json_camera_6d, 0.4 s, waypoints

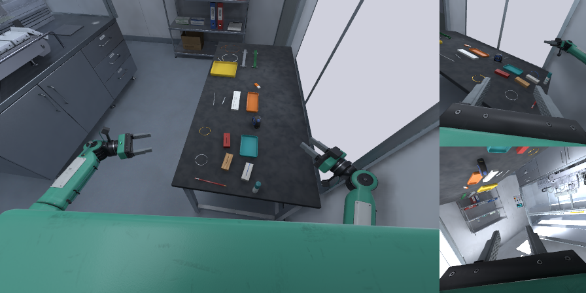R 355 -13 663, -55 -64 54, -83 36 -43, 49. L -324 -20 752, 95 -18 27, 31 73 -61, 84. Camera 817, 0 -56 -83
{"right": {"position": [0.355, -0.013, 0.663], "rotation": [-0.077, 0.682, 0.727, -0.830, 0.360, -0.426], "gripper": 0.049}, "left": {"position": [-0.324, -0.020, 0.752], "rotation": [0.086, -0.659, -0.748, 0.311, 0.731, -0.608], "gripper": 0.084}}

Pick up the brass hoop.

{"right": {"position": [0.288, -0.027, 0.687], "rotation": [0.326, 0.566, 0.757, -0.668, 0.704, -0.239], "gripper": 0.044}, "left": {"position": [-0.217, -0.078, 0.852], "rotation": [0.373, -0.757, -0.536, 0.527, 0.648, -0.549], "gripper": 0.084}}
